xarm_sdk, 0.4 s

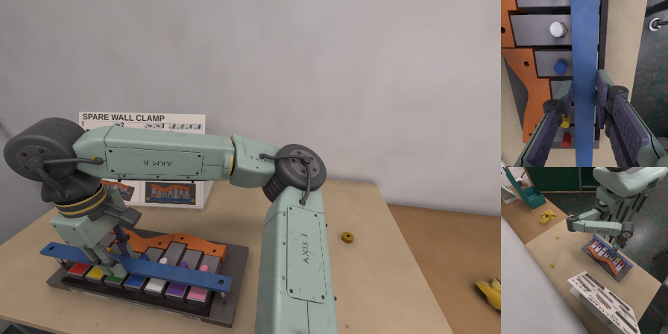R 396 351 106, 1 -3 -100, -99 -13 0, 26. Base. Camera 241 28 482, 80 27 -54, 32 -95 0
arm.set_servo_cartesian([395.9, 351.4, 105.7, -179.7, -1.6, -82.7])
arm.set_gripper_position(183)
base.move(0.0, 0.0, 0.0)

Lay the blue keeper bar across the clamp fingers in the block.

arm.set_servo_cartesian([395.1, 351.2, 98.4, -179.7, -2.0, -82.7])
arm.set_gripper_position(0)
base.move(0.0, 0.2, 0.0)
